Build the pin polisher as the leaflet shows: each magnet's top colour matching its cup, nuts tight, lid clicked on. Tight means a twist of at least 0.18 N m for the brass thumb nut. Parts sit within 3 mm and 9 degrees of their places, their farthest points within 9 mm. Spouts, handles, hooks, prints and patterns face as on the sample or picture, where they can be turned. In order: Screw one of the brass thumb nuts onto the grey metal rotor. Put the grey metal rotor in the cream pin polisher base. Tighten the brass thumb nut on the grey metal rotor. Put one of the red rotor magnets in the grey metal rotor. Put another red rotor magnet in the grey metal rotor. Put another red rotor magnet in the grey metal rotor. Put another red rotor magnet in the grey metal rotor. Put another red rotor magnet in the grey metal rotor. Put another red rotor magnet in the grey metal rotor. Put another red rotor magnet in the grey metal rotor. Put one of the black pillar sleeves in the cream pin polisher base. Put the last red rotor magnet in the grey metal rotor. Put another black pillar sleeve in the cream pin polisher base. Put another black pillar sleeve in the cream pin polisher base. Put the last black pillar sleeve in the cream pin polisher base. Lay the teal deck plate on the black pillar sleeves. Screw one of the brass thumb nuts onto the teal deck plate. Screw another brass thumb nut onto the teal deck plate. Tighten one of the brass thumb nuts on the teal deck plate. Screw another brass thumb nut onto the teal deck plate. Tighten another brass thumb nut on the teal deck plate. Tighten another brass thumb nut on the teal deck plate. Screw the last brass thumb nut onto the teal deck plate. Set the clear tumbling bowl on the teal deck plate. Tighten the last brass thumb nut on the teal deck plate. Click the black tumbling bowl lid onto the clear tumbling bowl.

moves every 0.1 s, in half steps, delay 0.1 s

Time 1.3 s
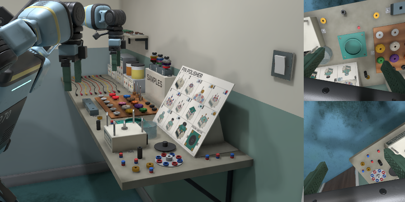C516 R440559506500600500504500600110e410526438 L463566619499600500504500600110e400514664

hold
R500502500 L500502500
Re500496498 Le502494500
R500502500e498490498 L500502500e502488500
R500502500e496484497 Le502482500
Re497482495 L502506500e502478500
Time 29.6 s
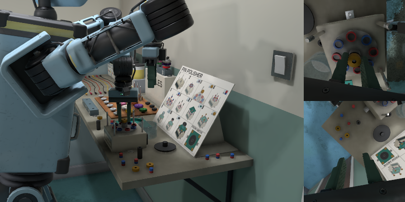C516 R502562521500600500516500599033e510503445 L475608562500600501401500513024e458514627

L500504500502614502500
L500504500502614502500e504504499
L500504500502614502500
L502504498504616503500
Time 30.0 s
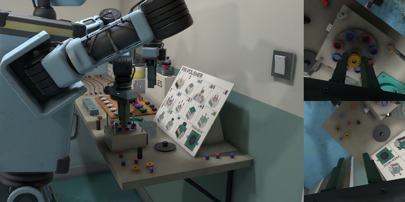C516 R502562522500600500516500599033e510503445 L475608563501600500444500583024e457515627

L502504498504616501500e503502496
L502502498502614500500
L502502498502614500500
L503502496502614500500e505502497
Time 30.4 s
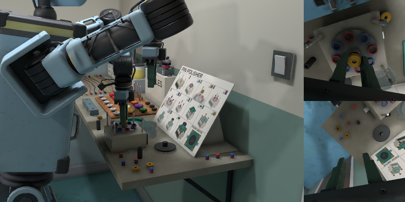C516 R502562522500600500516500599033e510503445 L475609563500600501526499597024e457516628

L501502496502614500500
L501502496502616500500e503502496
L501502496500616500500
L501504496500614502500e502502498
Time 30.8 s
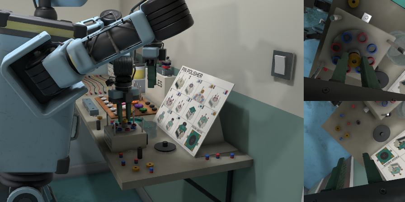C516 R502562522500600500516500599033e510503445 L475609563500600501590499544024e458516628

L501504494500614502500
R500500498 L499504494502616502500
L499504496502616502500e503504496
L499504496502614502500
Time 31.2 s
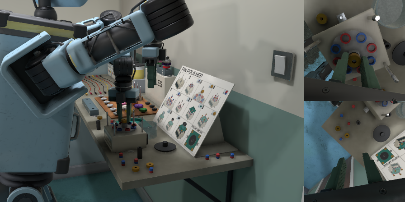C516 R502562522500600500516500599033e510503445 L475609563501600501592500461024e458517628

L497504495502614502500
L497502495501616504500e505502497
L497502495501616504500
L496502497502614502500e503502494
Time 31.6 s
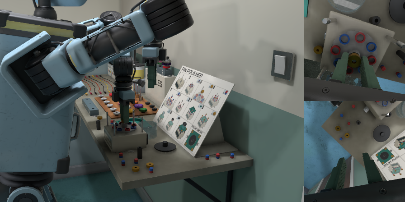C516 R502562522500600500516500599033e510503445 L475609563501600501531500405024e458517629

L496502497502614500500
L496502497502616500500
L496502497502614500500e503500494
L496502499504614501500
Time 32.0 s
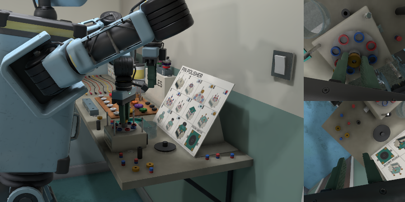C516 R502562521500600500516500599033e510503445 L475609563500600500449500414024e458518629

L498502500502582500500
L498502500502536500500
hold
hold
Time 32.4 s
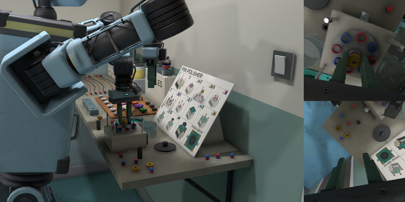C516 R502562521500600500516500599033e510503445 L475609562500600501410501456024e458518629

L500500500
hold
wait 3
L498502500500452500510
L498502500500406500508
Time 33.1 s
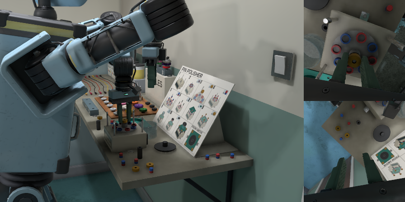C516 R502562521500600500516500599033e510503445 L475609562500600501412501452024e458518628

L498502500498386500500e500498498
L500500500498384498500
L500500500500382498500
L500500500500382500500e500498498
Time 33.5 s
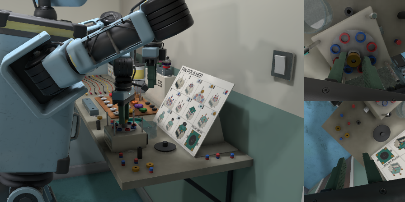C516 R502562521500600500516500599033e510503445 L475609562500600501478501402032e458518629

L500500500498382500500
L500500500498382498500
L500502500500382498500e503496496
L500500500500382500500
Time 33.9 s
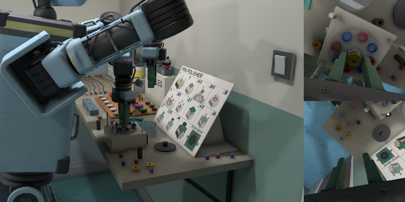C516 R502562521500600500516500599033e510503445 L475609562500600501562501422032e458519629

L500498500498382500500e498496502
L500498502498382498500
L500500502500382498500e500496498
L500502500500382500500
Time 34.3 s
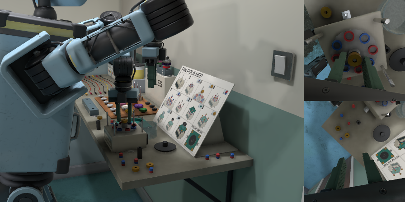C516 R502562521500600500516500599033e510503445 L475609563500600501600500499032e458518629

L502500500498382500500e500496498
L500500500498382500500
L500500500500382500500
L500500500500382498500e500496498
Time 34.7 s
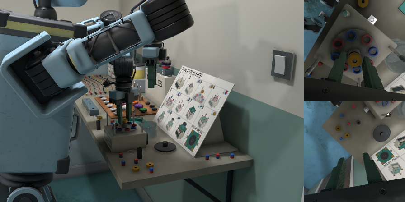C516 R502562521500600500516500599033e510503445 L475609563500600501564500577032e458517628

L500500500498382498500
L500500500498382498500e498494500
L500500502498382500500
L500498500498382500500e500496498
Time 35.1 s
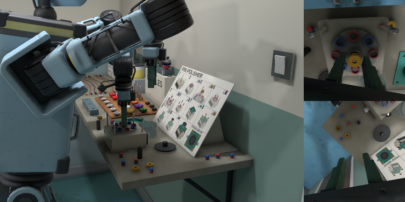C516 R502562521500600500516500599033e510503445 L475609563500600501481499598032e458517628

L500500500498382500500
L500500500500382498500
L500500500500382498500e501494496
L498500500498386500500
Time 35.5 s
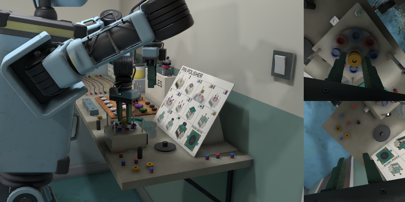C516 R502562521500600500516500599033e510503445 L475609563500600501412500547032e458516628

L500500500498426500500
L500500500500472500500
hold
hold
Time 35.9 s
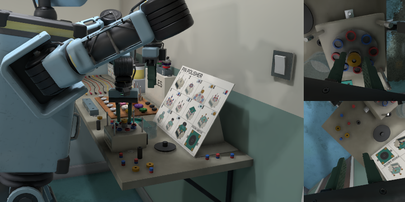C516 R502562521500600500516500599033e510503445 L475609563500600501400500504032e458516628

L500500500500548500486e500496498
L500500500500596500500
L500500500502612502500
L500500500502614502500e500502500
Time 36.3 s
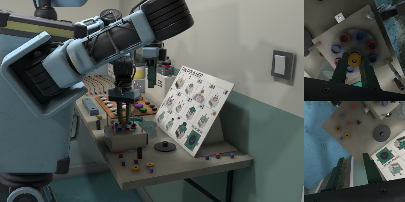C516 R502562521500600500516500599033e510503445 L475609563500600501412500548023e458516628

L500500500502614502500
L500500500502614502500e500500500
L500500500502614502500
L500500500502612502500e502500498
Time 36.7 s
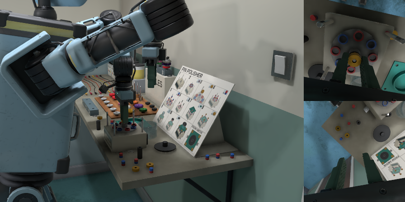C516 R502562521500600500516500599033e510503445 L475609563500600500478500598023e457517628

L500500500504612501500
L500500500504614501500
L500500500504614501500e501500496
L500500500504614501500
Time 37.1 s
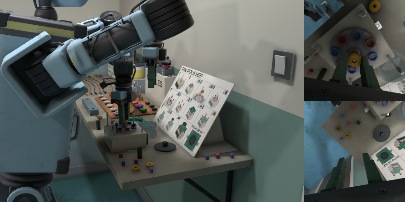C516 R502562521500600500516500599033e510503445 L475609563500600500559500581023e457518629

L500500500504614501500e503498494
L500500500502614500500
L500502500502614500500e503498496
L500502500502612500500
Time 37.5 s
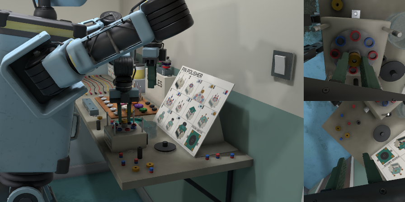C516 R502562521500600500516500599033e510503445 L475609563500600500600500508023e457518629

L500502500502612500500
L500502500504614501500e503500496
L500502500504614501500
L500502500504614501500e503498496
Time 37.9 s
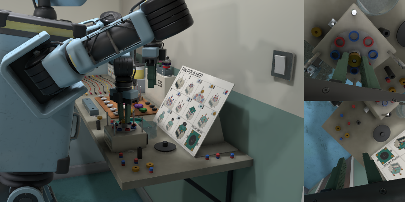C516 R502562521500600500516500599033e510503445 L475609563500600500572500430023e457518629

L500502500502614502500
L500502500504614503500e505498497
L500502500504612501500
L500502500504612501500
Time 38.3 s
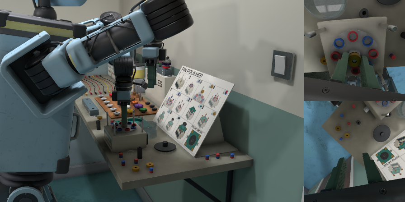C516 R502562521500600500516500599033e510503445 L475609563500600500494500400023e457518629

L500502500504614501500e503498494
L500502500504614501500
L500502500504612501500
L500502500502580500500e503498496
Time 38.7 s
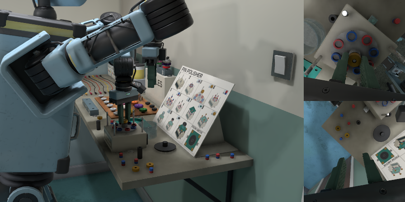C516 R502562521500600500516500599033e510503445 L475609563500600501421500438023e457519629

L500500500502534500500
hold
hold
L500500500500452500510
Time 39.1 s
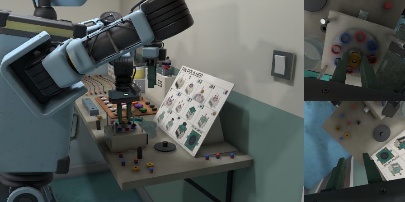C516 R502562521500600500516500599033e510503445 L475609563500600501408500460023e458518629

L500500500500406498509
L500500500500388498500e501496496
L500502500500386498500
L500502500500386498500e500496498
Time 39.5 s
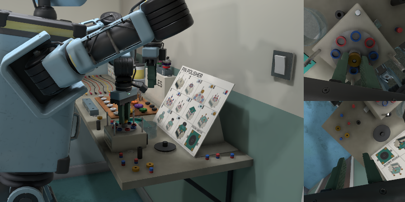C516 R502562521500600500516500599033e510503445 L475609563500600501452501412023e458519629

L500500500498386498500
L500498500498388498500e500496500
L500500500500388500500
L500500500500386500500
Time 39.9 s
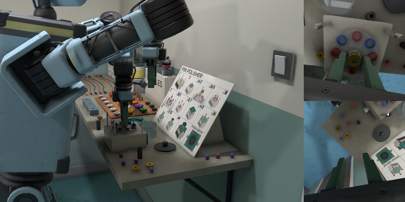C516 R502562521500600500516500599033e510503445 L475609563500600501535501406032e458518629

L500498500500386498500e498496498
L498500500500386498500
L500500500498386498500e500496498
L500502500498386500500
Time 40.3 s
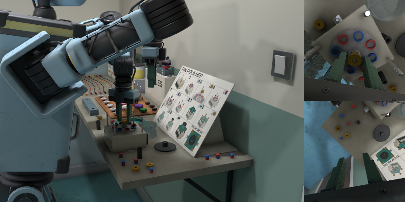C516 R502562521500600500516500599033e510503445 L475609563500600501594500465032e458518628

L500500500500388500500e500498498
L502498500500388498500
L500500500498386498500e498496498
L498504500498386500500
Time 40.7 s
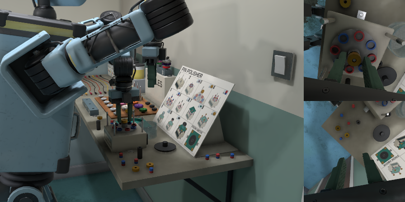C516 R502562521500600500516500599033e510503445 L475609563500600501588499547032e458517628

L500500500498386500500e500496498
L502500500500386500500
L500500502500388500500
L500500500498388498500e500498500
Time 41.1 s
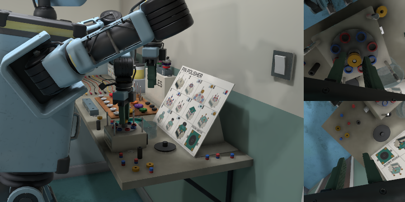C516 R502562521500600500516500599033e510503445 L475609563500600501522499598032e458517628

L500500500498386498500
L500500500500386500500e500496498
L500498500500386500500
L500500500500386498500
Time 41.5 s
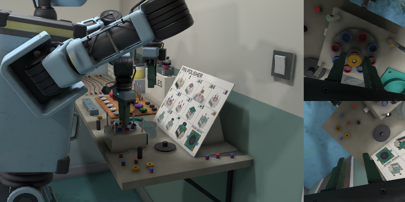C516 R502562521500600500516500599033e510503445 L475609563500600501441499581032e458517628

L500502500498386498500e500498498
L500500500498388498500
L500498500498422500500
L500500500500466500500
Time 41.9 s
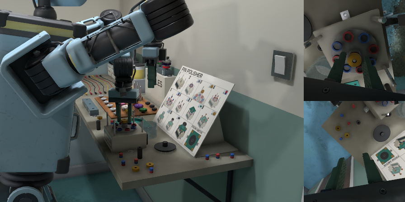C516 R502562521500600500516500599033e510503445 L475609563500600501401500512032e458516628

L500500500
hold
L500500500500504500486
L500500500500536500500e500496498
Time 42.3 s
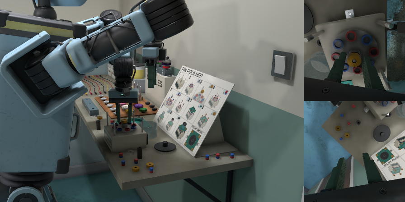C516 R502562521500600500516500599033e510503445 L475609563500600501400500504032e458516628

L500500500500580500500
L500500500500606502500
L500500500502612502500e500502500
L500500500502612500500
